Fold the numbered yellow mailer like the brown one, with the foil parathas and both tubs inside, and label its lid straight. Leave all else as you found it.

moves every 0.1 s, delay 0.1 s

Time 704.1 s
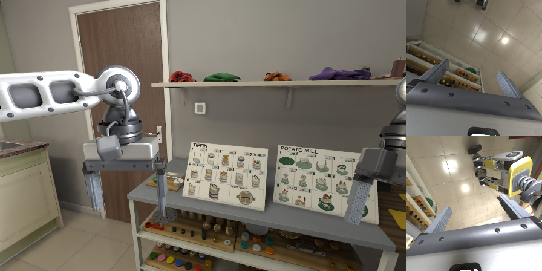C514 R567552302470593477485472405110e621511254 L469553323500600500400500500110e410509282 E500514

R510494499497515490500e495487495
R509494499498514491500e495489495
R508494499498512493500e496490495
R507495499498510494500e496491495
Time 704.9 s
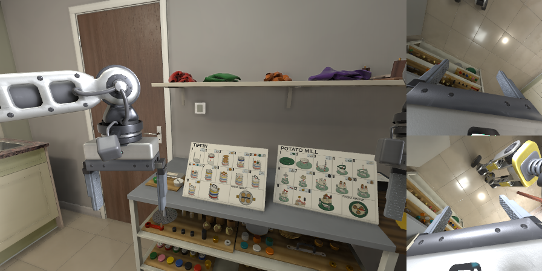C514 R574547301484596479446474420110e618502250 L469553323500600500400500500110e410509282 E500514

hold
R500500500500500500500
hold
hold
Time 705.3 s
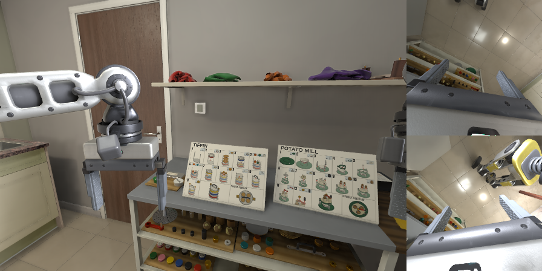C514 R575547301485597479444474422110e617502250 L469553323500600500400500500110e410509282 E500514

B500500499
B502500495
B505500486
B509500476
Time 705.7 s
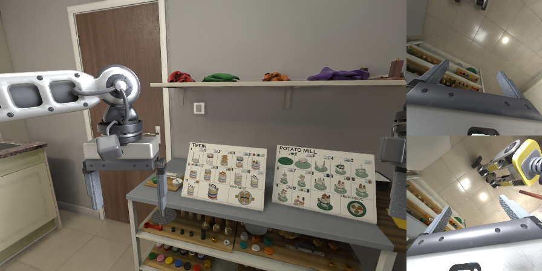C514 R575547301485597479444474421110e617502250 L469553323500600500400500500110e410509282 E500514

B513500465
R501500500 L501500501 B517499456
B520499447
R501501500 B522499439
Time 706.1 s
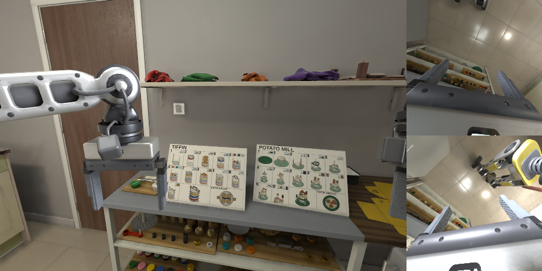C514 R575546301485597479444474421110e617502251 L469553323500600500400500500110e409509280 E500514

L501500500 B524498433
B527498428
R501500500 B528498424
B529498422
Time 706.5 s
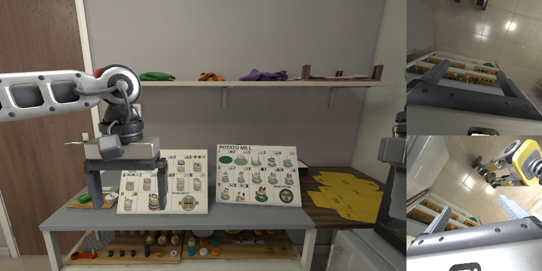C514 R575547301485597479444474421110e617502251 L469553323500600500400500500110e409509278 E500514

B529498421
B529498421
B528498423
B527498427
